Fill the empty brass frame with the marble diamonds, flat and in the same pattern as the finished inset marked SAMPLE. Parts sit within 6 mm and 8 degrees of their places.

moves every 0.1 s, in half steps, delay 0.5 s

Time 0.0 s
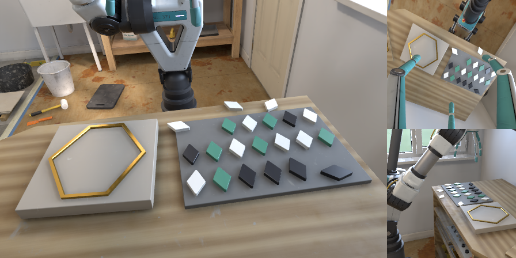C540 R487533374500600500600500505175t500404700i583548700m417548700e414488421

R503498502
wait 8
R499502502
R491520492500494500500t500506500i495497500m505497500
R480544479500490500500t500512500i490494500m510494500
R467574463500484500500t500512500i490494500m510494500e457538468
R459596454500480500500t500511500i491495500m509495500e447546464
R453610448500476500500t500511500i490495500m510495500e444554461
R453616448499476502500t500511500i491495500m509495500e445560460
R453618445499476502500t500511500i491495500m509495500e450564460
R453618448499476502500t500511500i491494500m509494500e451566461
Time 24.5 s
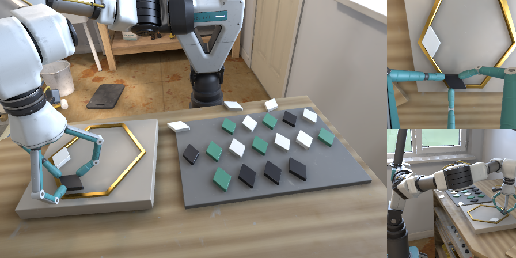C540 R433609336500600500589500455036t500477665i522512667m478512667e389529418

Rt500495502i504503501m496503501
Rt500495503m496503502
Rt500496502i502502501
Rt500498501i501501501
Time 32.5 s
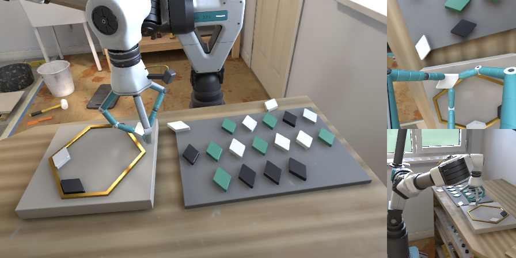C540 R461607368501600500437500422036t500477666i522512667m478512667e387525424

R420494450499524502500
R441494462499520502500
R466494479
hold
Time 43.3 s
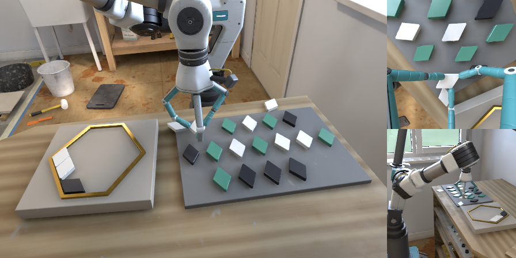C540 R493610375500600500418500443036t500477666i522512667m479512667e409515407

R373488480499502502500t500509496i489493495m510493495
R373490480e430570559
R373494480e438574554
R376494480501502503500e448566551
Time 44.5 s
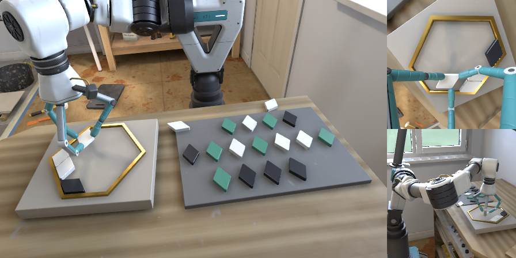C540 R428606363500600500417500445036t500477666i522512667m479512667e374539437

hold
hold
hold
R504496501
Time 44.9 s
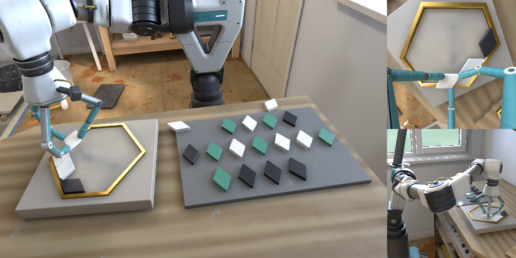C540 R426606363500600500417500445036t500477666i522512667m479512667e373540438

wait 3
R501504503500502500500
R501512503
R501516503
R501516503
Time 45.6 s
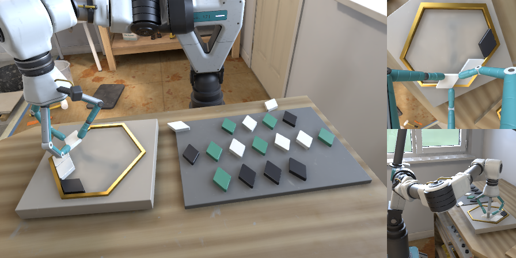C540 R426606363500600500417500445036t500477666i522512667m479512667e374540438

R499514502
R499510502t500507496i492495496m507494496
R499506502t500502499i497498499m503498499
Rt500499500i501500500m499500500
Rt500499500i501501500m499501500
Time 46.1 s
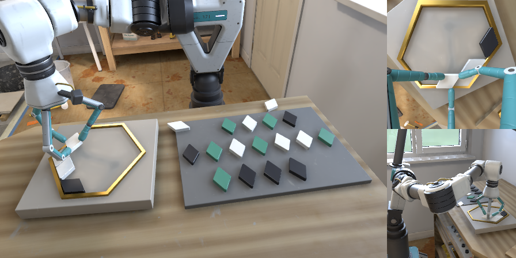C540 R426608363500600500416500445036t500477666i522512667m479512667e373541438

Rt500498500i502501500m498502500
Rt500495502i504503501m495503501
Rt500495502
Rt500496502m497502501
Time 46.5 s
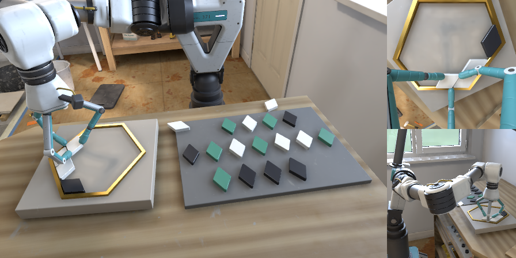C540 R425610363500600500416500445036t500476666i522512667m479512667e373542438

Ri502501501
hold
hold
Ri501501501
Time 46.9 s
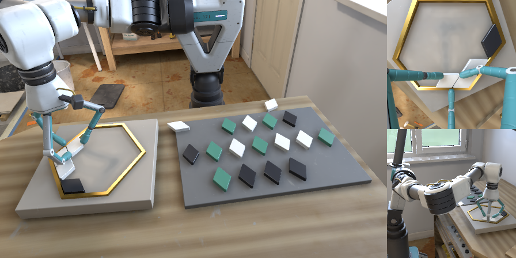C540 R425610363500600500416500445045t500472667i525514667m474515668e373542438

hold
Ri501501502
hold
Ri502501502
hold
R502494501
R502482501
R514472497
R535466492i500500499
R566470485500498500500e531456458
R596478477i499500499
R618486470500496500500
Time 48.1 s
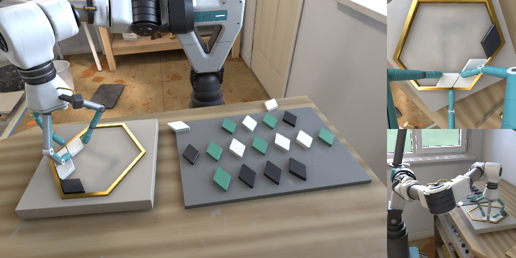C540 R425609363500600500416500445049t500470668i528516670m473515668e373542438

R629492465i499500500
R632498465501496498500e574458415
R633500466499496497500e579462418
R632502467499496497500e585466420
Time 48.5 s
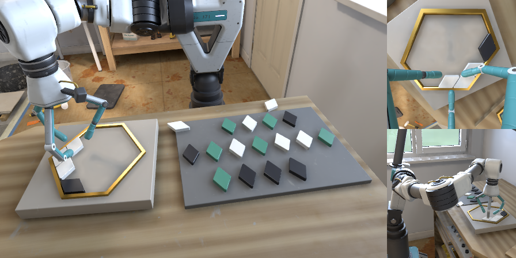C540 R432605361500600500417500445049t500470668i527516669m473515668e378535432

R632504467498496499500e588474422
R630506466498496499500e590480426
R630508466498496499500e595484430
R630512466498496499500
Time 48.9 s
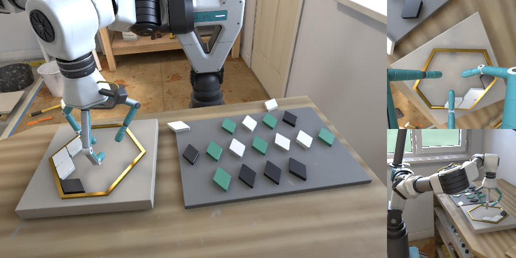C540 R456604354499600501418500443048t500470668i527516669m473515668e391527417

R630514466498496499500
R628516467498494499500
R619518468e599512445
R603520474498496499500e587514455
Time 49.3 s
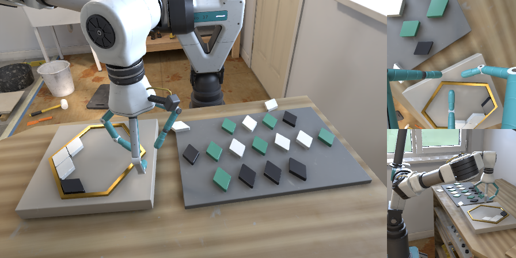C540 R479606348499600500419500441048t500470668i527516669m473515668e407522404

R579522481e566514468
R548520490498498499500e539516478
R525510495e517512490
Re505508496
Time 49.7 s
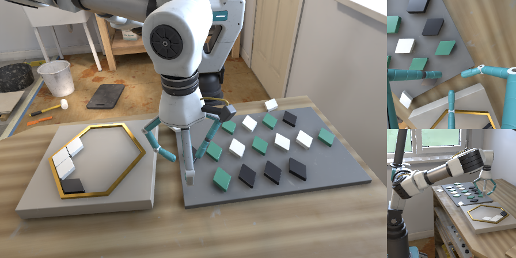C540 R498608343499600500421500439048t500470668i527516669m473515668e426522393

R502500501
R501500503
hold
hold
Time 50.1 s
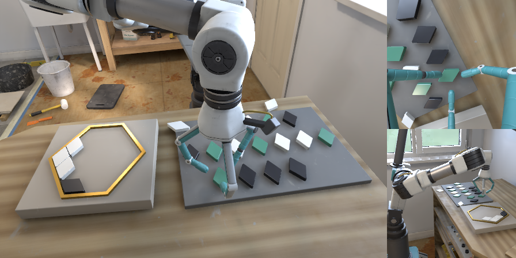C540 R511612339500600500422500438048t500470668i527516669m473515668e435523389

hold
R502508501500498500500
R502516501
R501522503
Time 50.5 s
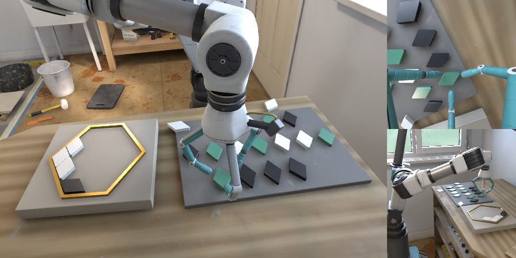C540 R511612339500600500422500438048t500470668i527516669m473515668e435523389

R501518503500498500500
R501510503
hold
R502500501500500500500
Rt500502499i498498498m503498499
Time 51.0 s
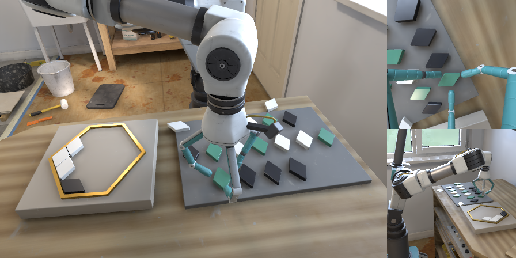C540 R511615339500600500422500437048t500470668i527516669m473515668e435525388

Rt500508499i493496498m507496499
Rt500503500i498499500m502499500
Rt500503498i496498498m504498498
Rt500505496i492495496m508495496
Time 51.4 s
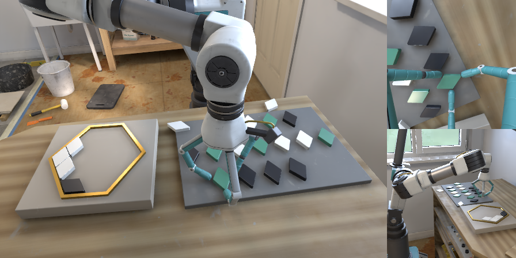C540 R511617339500600500423500437048t500470668i526516669m473515668e435525388

Rt500507496i490494495m510494495
Rt500502500i496497499m504498499
Rt500501500
Rt500502500i495497498m505497498
Rt500502499i494497497m506497497
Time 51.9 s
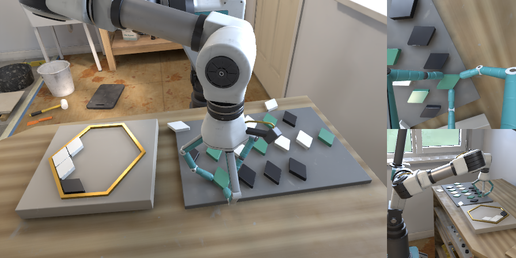C540 R511616339500600500423500437039t500475667i523513667m478513667e435525388

hold
Rt500504499i492496497m507496497
Rt500505498i491495496m508496496
R502494501m509495496
R502484501t500506497i490494495
R496476502500504500500m510494495
R485474504500510500500
R465476505500520500500
R442480506500528500500e457484524
R418482506500536500500
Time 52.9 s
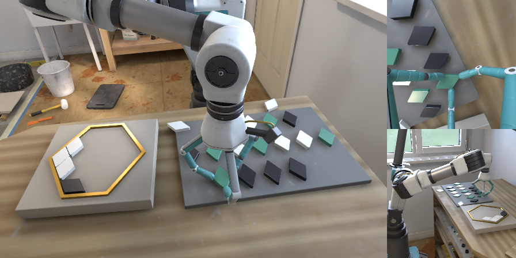C540 R511616339500600500423500437036t500477665i522512666m478512666e435525388

R397482509500542500500
R384482510500546500500
R377484510502548501500e414498550
R377482510501550503500e420498552
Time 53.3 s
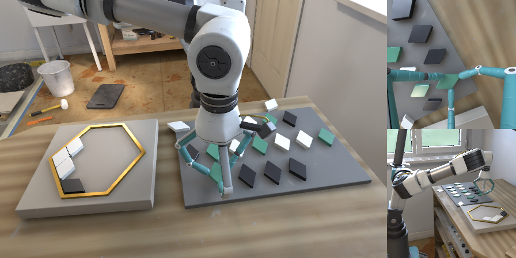C540 R504612339500600500416501446036t500477665i522512666m478512666e430523391

R377482510501550503500e424500554
R377484510501550503500e426506554
R376486511502548501500e427510556
R377488510500548500500
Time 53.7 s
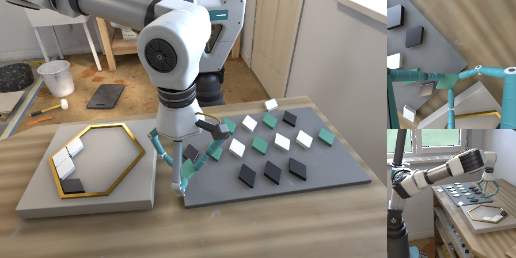C540 R484609340501600500404501471036t500477665i522512666m478512666e416521398

R377490510500550500500
R381492510501550503500
R387494509501550503500e450520548
R402494508501546503500e458518544
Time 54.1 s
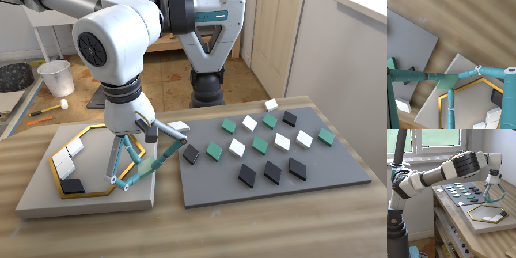C540 R462607342501600500400501500036t500477665i522512666m478512666e402521408

R422494507499540502500e464522534
R449494506499530502500e477518518
R475494505e488514506
R493496503
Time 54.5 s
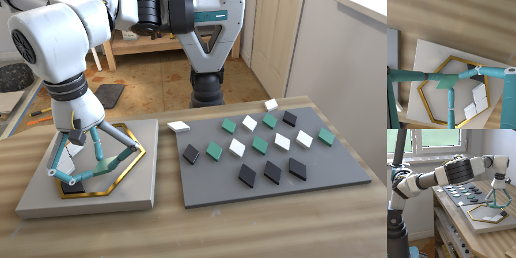C540 R444606343501600500403501526036t500477665i522512666m478512666e391525418

hold
R502498501
hold
hold
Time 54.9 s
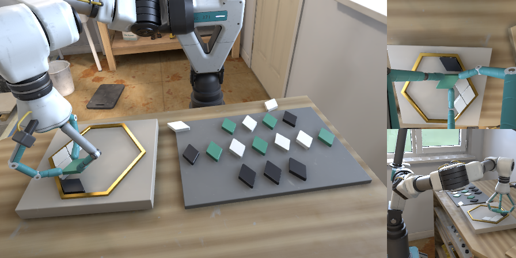C540 R433606343500600500411501545036t500477665i522512666m478512666e386527423

R502506501
R502512501
R502518501
R502516501
R499512502
R497508501t500505498i492496497m507496497
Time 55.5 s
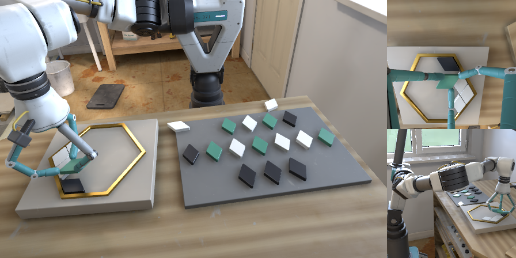C540 R433606343500600500411500545036t500477665i522512666m478512666e386528423

R497504501t500502499i497499499m503499499
Rt500499500i501500500m499500500
Rt500498500i501501500m499501500
Rt500497500i502501500m498501500
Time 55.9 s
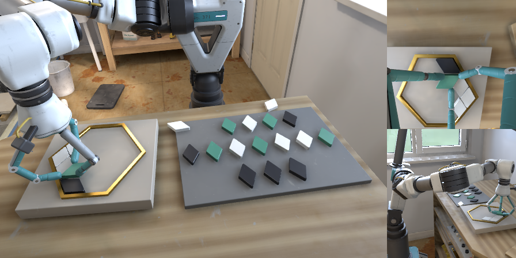C540 R432609343500600500411500545036t500477665i522512666m478512666e386529423

Rt500496502i504502502m496503502
R502498501t500496503i503502502
Rt500496502
Rt500498501i501501500m498501501
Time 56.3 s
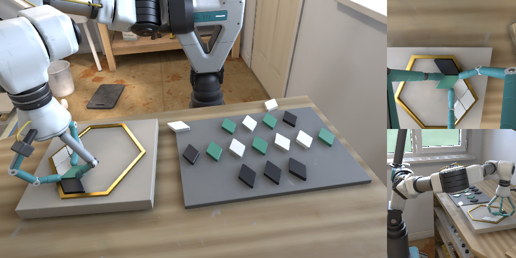C540 R432610343500600500411500545038t500475665i523513666m478512666e385530423

Rm498501501
hold
Rm498502501
hold
Rm498502502
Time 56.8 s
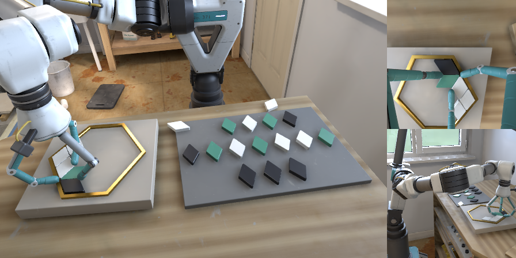C540 R432610342500600500411500545047t500470668i526515668m474514668e385530422

Rm498501502
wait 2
R502488504
R505478503m498501502
R525468503500490500500
R552466499500480500500m501499499
R589472498500468500500e541474462
R619480497500460500500e554470450
R636488500500454500500t500499501e567472439
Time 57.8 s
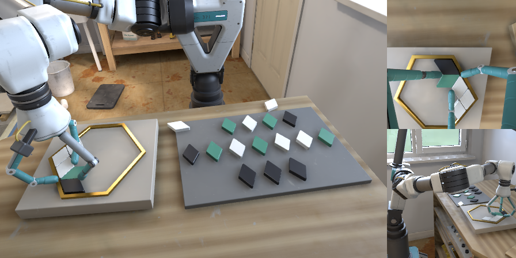C540 R432608343500600500411500545049t500470668i527515668m472516670e385529423

R642494499500454500500e570478437
R644500500500454500500e576482436
R642502499500454500500e578488437
R641504500500454500500e582492438
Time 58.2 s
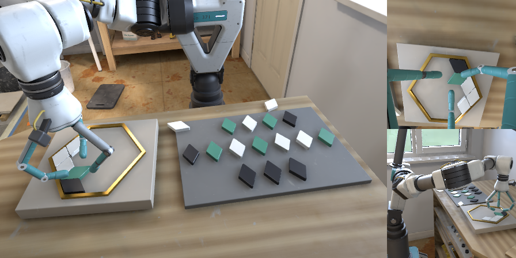C540 R447604342500600500404500527048t500470668i527515668m473515669e391525418

R642504499499454497500e585496440
R642508499499454497500e589500442
R642510499499454497500e593506443
R641512500500454500500e600512443
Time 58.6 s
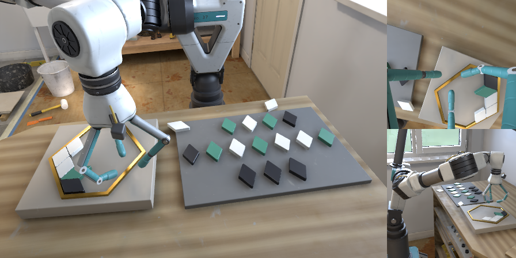C540 R471604342499600500400499500049t500469669i527515668m473515669e405520407

R641514500500454500500e601516448
R634518500498454499500e598520453
R623520498499454497500e591524460
R598520499499458497500e570526468
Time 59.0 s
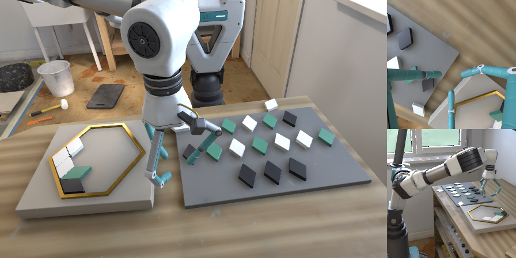C540 R492606341499600500403499476049t500469669i527515668m473515669e421519397

R572522501498466499500
R539516503500478500500
hold
hold
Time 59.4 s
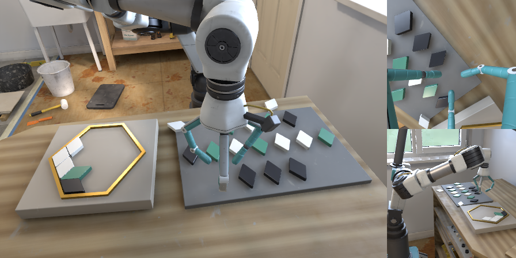C540 R518609341499600500415500447049t500469669i527515668m473515669e438521389

R502498501
hold
hold
R502510501498500499500
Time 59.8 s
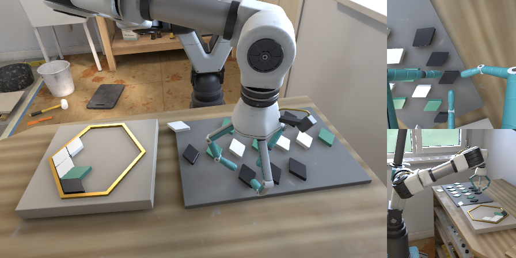C540 R524612341499600500422500437049t500469669i527515668m473515669e446524386

R502520501
R501526503
R502520501
R502510501
hold
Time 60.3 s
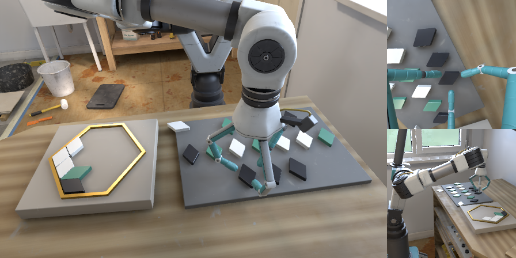C540 R525612341500600500422500437049t500469669i527515668m473515669e446525386

hold
Rt500503499i498499500m503499499
Rt500509499i493496500m508496499
Rt500504500i498499500m502499500
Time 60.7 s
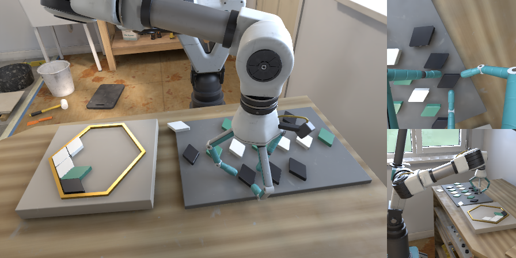C540 R524616341500600500422500437049t500469669i527515668m473515669e445527385

Rt500504498i495498498m504497498
Rt500506495i491495495m508495495
Rt500510494i487493493m513493493
Rt500506497i491494496m510495496
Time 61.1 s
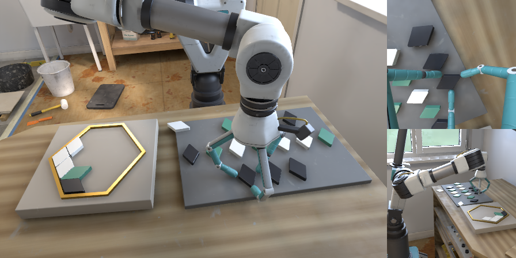C540 R524617341500600500422500437040t500474668i523513668m477513668e445527385

Ri492496496m508496496
Ri491495496m509495496
Rt500505498i490495495m510495496
Rt500506497i489494495m511494495
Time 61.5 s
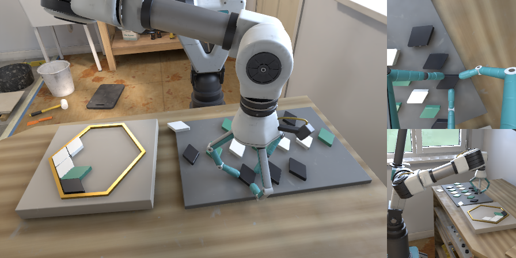C540 R524616341500600500422500437036t500477665i522512667m478512666e445527385

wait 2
R502490504
R501482503
R492474504498496499500
R478474504498490499500
R454478507500482500500
R430482510500476500500e434496518
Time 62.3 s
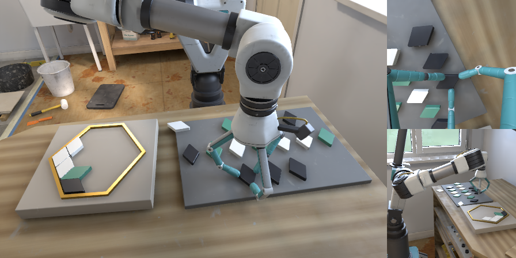C540 R524616341500600500422500437036t500477665i522512667m478512666e445527385

R407484516500472500500
R390484519500468500500
R380484519502466501500
R378484518502464501500e398514542
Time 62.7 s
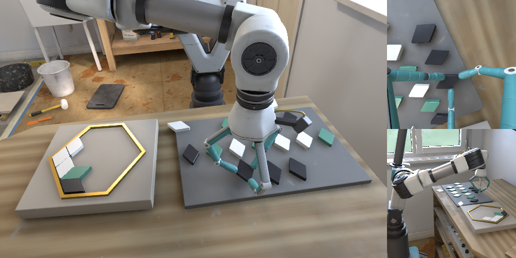C540 R521613341501600499426500433036t500477665i522512667m478512666e441525386

R378486518501464503500e400514550
R378484518501464503500e405514553
R377486520501464503500e408524553
R378488518502466501500e410528557
